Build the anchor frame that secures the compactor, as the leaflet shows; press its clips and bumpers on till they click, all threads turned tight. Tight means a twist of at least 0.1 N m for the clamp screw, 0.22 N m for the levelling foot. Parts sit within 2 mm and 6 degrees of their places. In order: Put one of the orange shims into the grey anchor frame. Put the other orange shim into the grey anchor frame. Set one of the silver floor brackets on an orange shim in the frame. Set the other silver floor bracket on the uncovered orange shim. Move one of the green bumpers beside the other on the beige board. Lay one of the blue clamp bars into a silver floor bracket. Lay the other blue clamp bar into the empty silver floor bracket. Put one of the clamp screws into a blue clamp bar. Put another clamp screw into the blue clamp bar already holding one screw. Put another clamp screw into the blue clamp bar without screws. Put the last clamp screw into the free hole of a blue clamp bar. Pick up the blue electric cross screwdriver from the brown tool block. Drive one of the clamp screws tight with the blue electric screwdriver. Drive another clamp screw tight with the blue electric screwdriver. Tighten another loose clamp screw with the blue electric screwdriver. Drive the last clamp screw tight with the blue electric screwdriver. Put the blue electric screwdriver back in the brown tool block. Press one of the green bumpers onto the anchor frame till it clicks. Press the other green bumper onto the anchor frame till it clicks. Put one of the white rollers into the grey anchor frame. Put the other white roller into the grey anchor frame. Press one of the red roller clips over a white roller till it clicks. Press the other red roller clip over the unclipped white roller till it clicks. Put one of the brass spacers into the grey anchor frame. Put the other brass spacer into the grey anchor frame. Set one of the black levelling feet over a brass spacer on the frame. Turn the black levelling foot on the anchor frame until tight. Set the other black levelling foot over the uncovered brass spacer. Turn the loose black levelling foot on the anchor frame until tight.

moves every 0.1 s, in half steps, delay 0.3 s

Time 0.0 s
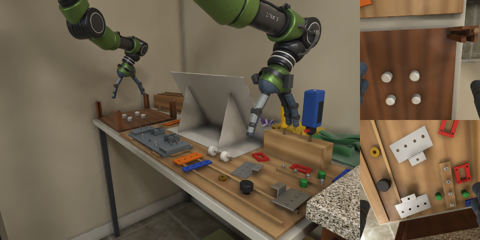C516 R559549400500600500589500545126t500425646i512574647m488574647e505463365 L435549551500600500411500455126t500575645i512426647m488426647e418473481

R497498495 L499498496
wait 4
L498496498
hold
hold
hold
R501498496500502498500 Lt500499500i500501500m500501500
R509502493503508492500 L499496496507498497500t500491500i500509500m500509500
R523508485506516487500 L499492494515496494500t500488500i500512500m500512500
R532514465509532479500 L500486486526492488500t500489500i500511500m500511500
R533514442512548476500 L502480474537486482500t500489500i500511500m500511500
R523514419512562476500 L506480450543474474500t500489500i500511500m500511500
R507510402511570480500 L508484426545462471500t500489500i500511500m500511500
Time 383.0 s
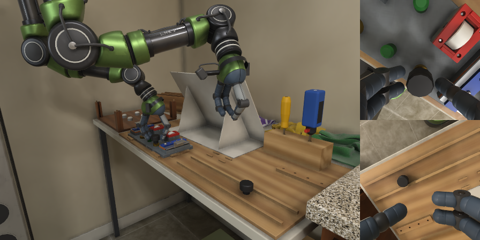C516 R531541396500600500475500597028t500477630i512522631m488522631e443494391 L475576465500600500592500461038t500528645i512473646m488473646e376495479

Lt500496500i500505500
Lt500496500i500505500m500504500
Lt500501500i500505500
Li500501500m500504501
Lm500504501
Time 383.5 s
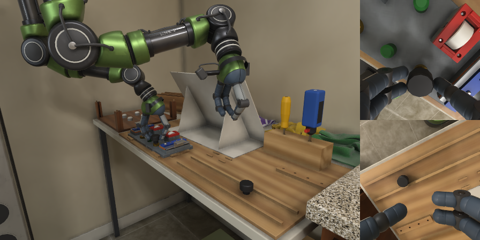C516 R531541396500600500475500597028t500477630i512522631m488522631e443494391 L475576465500600500592500461030t500525645i512478646m488477646e376495479

Li500499500m500504500
Lt500496499i500504499m500502499
Lt500491498i500507498m500505498
L500500500500508500500t500493498
L498500500500538500500t500492498i500507498m500506498
L498498502500572500500t500491497i500509497m500508497
L498498500500606500500t500490497
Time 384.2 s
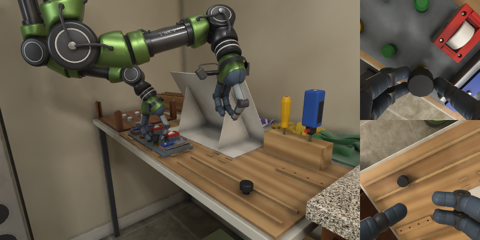C516 R531541396500600500475500597028t500477630i512522631m488522631e443494391 L475576465500600500592500461027t500524645i512480646m488481647e376495479

L498498500500626500500
L500498500498636500500t500488496i500509497m500508497
L500498500498640500500t500490497i500508498m500507498
L498498500496642499500t500488496i500509497m500508497
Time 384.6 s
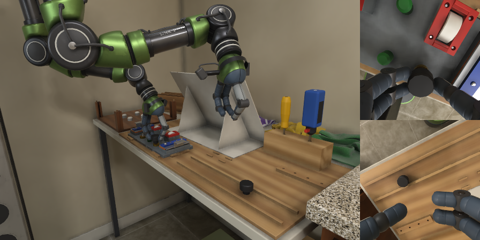C516 R531541396500600500475500597028t500477630i512522631m488522631e443494391 L474576465499600501571501430026t500524645i512481646m488482646e381494479

L498498500498642500500t500487496i500511497m500510497
L498498500498642500500t500486495i500512496
L498498500498642502500t500488496i500510497m500509497
L498498500500642502500t500486495i500511496m500510496
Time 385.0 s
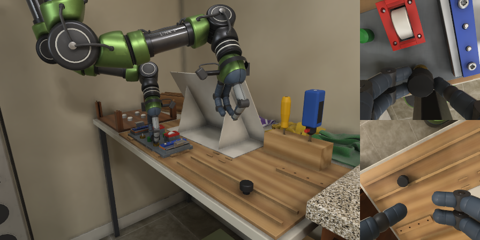C516 R531541396500600500475500597028t500477630i512522631m488522631e443494391 L475576465500600501504501400025t500524644i512481646m488482646e393492480

L498498500500642502500
L498498500500642502500
L498496500500642502500t500488497i500510497m500509498
L498496500500642502500t500489497i500509497m500507498
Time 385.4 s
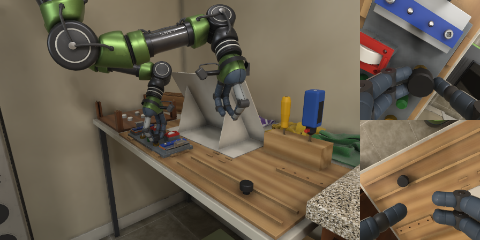C516 R531541396500600500475500597028t500477630i512522631m488522631e443494391 L475576465501600501434501425025t500524644i512481646m488482646e407488479

L496496499500642502500t500490497i500508497
L496498499502640502500i500508498
L496498499502640502500
L496498499502642500500
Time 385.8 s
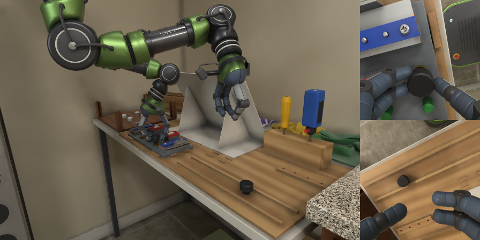C516 R531541396500600500475500597028t500477630i512522631m488522631e443494391 L475576465501600500400501493025t500524645i512481646m488482646e413485474

L496498501502642500500
L496498501502642500500i500508497m500507498
L496498501502642500500t500489497i500509497
L498498502502642500500t500490497
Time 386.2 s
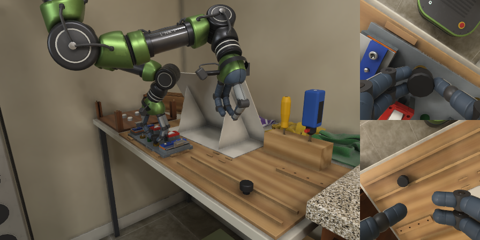C516 R531541396500600500475500597028t500477630i512522631m488522631e443494391 L475576465501600500423501564026t500524645i512481646m488482646e409486471

L498498502502642500500i500508497
L498498502502642500500
L498498502502642500500
L498498502500642500500
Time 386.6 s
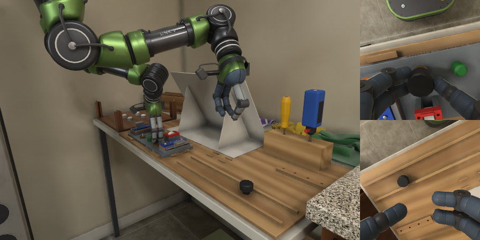C516 R531541396500600500475500597028t500477630i512522631m488522631e443494391 L475576465500600499489501599026t500524644i512481646m488482646e397491471

L498498502500642498500
L498498502500636498500
L498498502500630498500t500489497i500510497m500508497
L498498502500610498500t500487496i500511496m500509497
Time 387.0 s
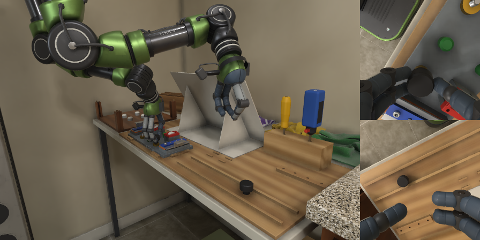C516 R531541396500600500475500597028t500477630i512522631m488522631e443494391 L475576465499600499561501579026t500524644i512481646m488481646e384494476

L498498502501574496500t500486496i500512496m500510497
hold
Lt500490497i500509497m500508498
Li500510497m500508497
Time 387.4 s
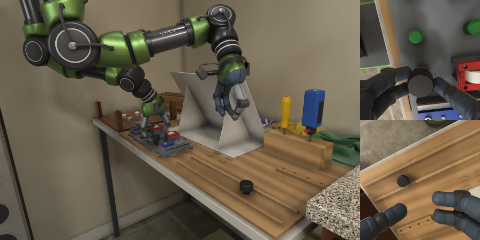C516 R531541396500600500475500597028t500477630i512522631m488522631e443494391 L475576465499600500597501523025t500524644i512481646m488482646e377495478

Lt500491498i500508498m500507498
Lt500492498i500507498m500506498
Lt500497499i500503499m500503499
Lt500501500i500500499m500499500
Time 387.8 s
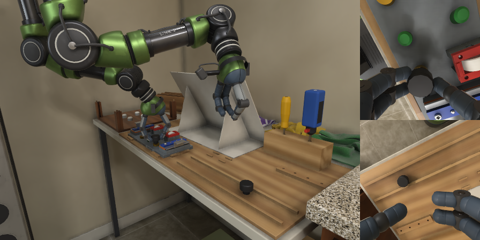C516 R531541396500600500475500597028t500477630i512522631m488522631e443494391 L475576465500600500599500513027t500524645i512480646m488481646e376495479

Lt500502500i500498500m500498500
Lt500503500i500497500m500497500
Lt500503500i500497500m500497500
Lt500502500
Lt500499500i500497500m500497500
L498500500500498500500t500499500i500497500m500496500
L498500500500472500500t500500501i500497500
L498500500500436500500
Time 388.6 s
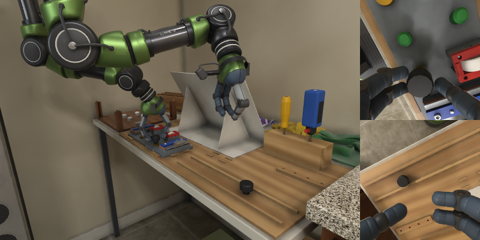C516 R531541396500600500475500597028t500477630i512522631m488522631e443494391 L475576465500600500599500513034t500528645i512476646m488476646e376495479

L498498500500402500500
L500498500500380500500
L500498500500368498500
L502496500502360498500
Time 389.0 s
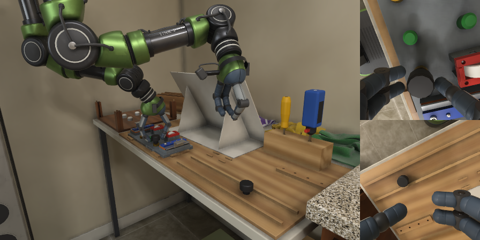C516 R531541396500600500475500597028t500477630i512522631m488522631e443494391 L474576465499600500593501537037t500528646i512473646m488473647e378495478

L500496502502358498500
L500496500502358498500
L500496502502358500500
L500496500502358500500
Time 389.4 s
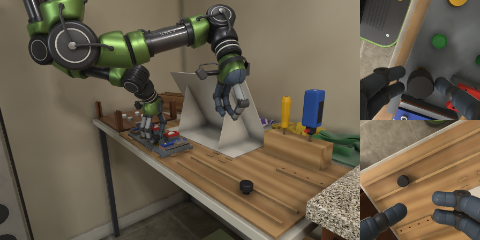C516 R531541396500600500475500597028t500477630i512522631m488522631e443494391 L475576465500600499544501590037t500528646i512473646m488473647e388493474

L498498502502358502500
L498498502502358502500
L498498502502358502500
L498496502500360500500
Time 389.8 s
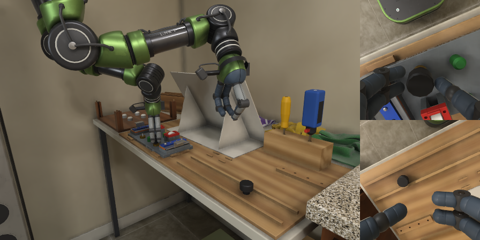C516 R531541396500600500475500597028t500477630i512522631m488522631e443494391 L475576465501600499469501595037t500528646i512473646m488473647e402489471

L495496503500360500500
L495496503500360500500
L496498501500358502500
L498498502500358502500
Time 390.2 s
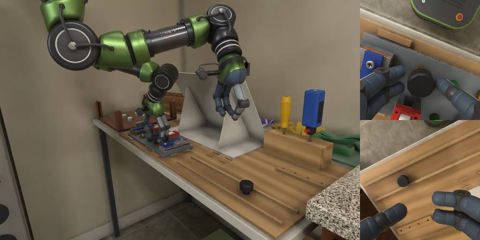C516 R531541396500600500475500597028t500477630i512522631m488522631e443494391 L475576465501600500412501547037t500528646i512473646m488473647e412485472

L498498502500358502500
L496498501500358500500
L496498501498358500500
L494498499498358500500
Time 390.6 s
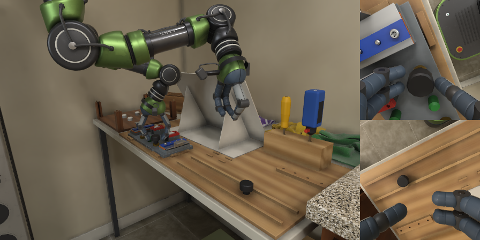C516 R531541396500600500475500597028t500477630i512522631m488522631e443494391 L475576465501600501404501473037t500528646i512473646m488473647e413485476

L496498499498358500500
L496498499498360500500
L496498499498360500500
L496498499498358500500
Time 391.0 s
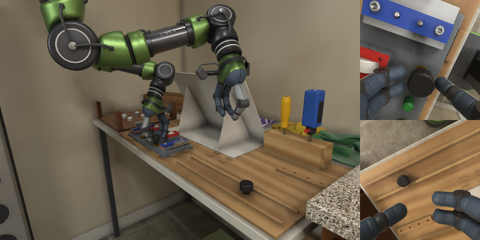C516 R531541396500600500475500597028t500477630i512522631m488522631e443494391 L475576465500600501450501414037t500528646i512473646m488473647e403489480

L496498499500358500500
L496498499500358498500
L496498499500362498500
L496498499501368496500
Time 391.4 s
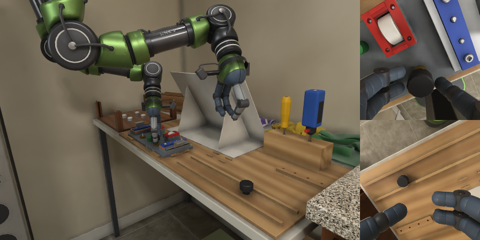C516 R531541396500600500475500597028t500477630i512522631m488522631e443494391 L475576465499600501524501403037t500528646i512473646m488473647e389493480

L498498500501382496500
L498498498499416496500
hold
L500498498498480498500
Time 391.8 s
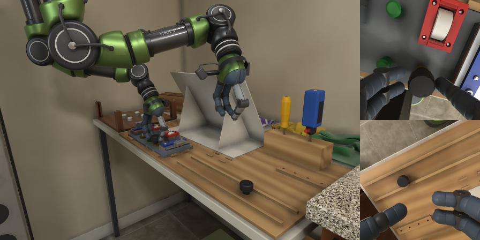C516 R531541396500600500475500597028t500477630i512522631m488522631e443494391 L474576465499600501582502443038t500528646i512473646m488473647e378495479

hold
L498500500
hold
hold
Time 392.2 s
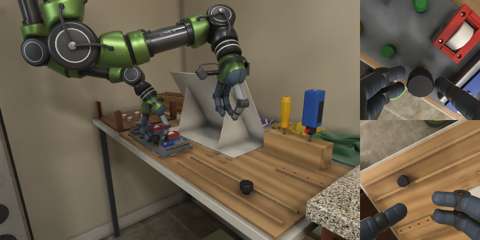C516 R531541396500600500475500597028t500477630i512522631m488522631e443494391 L475576465500600500592500462038t500528646i512473646m488473647e376495479

Lt500494499i500504500m500505500
hold
Lt500494500i500504500m500505500
Lt500501500i500504500m500505500
Lt500501500i500504500m500505500
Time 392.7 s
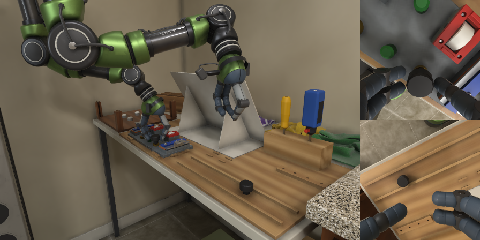C516 R531541396500600500475500597028t500477630i512522631m488522631e443494391 L475576465500600500592500462032t500525645i512476646m488476647e376495479

Li500504500m500501500
Li500504500m500499500
Lt500498499i500501500m500502499
Lt500492497i500504498m500507498
Lt500486496i500508497m500511497
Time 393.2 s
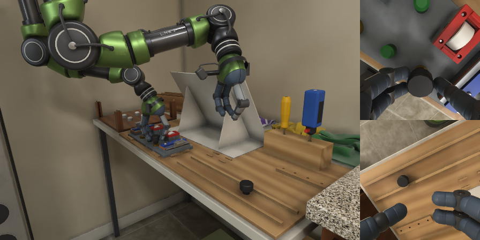C516 R531541396500600500475500597028t500477630i512522631m488522631e443494391 L475576465500600500592500462029t500526646i512480647m488479647e376495479

Lt500486496i500510497m500511497
Lt500489497i500508498m500509498
L498498500500520500500m500509497
L498498500500552500500
L498498500500588500500
L498498500500614500500
L498498500498630500500i500508497
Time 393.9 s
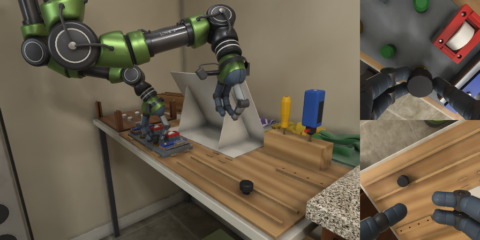C516 R531541396500600500475500597028t500477630i512522631m488522631e443494391 L475576465500600500589501454026t500524645i512481646m488481646e377495479

L498498500498638500500t500487496i500509497m500510497
L498498500496642499500t500485495i500510496m500511496
L498498500498642500500i500511496m500512496
L498498500498642502500t500486496i500510497m500511497
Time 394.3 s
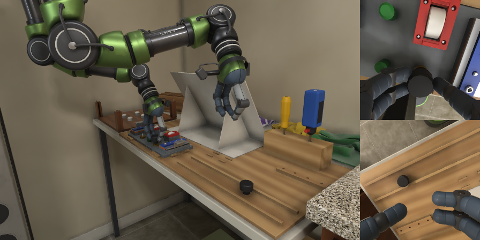C516 R531541396500600500475500597028t500477630i512522631m488522631e443494391 L475576465499600501552502414026t500524645i512481646m488481646e385494480

L498498500498642502500t500488496i500508497m500509497
L498498500498642502500t500486496i500510497m500511497
L498498500500642502500t500485495i500511496m500512496
L496498499500642502500
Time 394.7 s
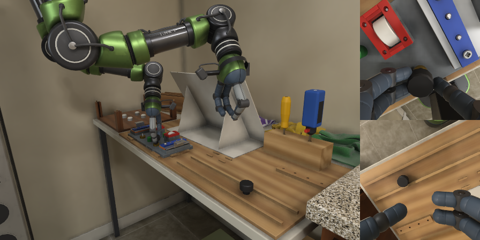C516 R531541396500600500475500597028t500477630i512522631m488522631e443494391 L475576465501600501478501402025t500523645i512481646m488481646e399491480

L496496499500642502500
L496496501500642502500
L496496501500642502500t500490497i500507498m500508497
L496498501500642502500
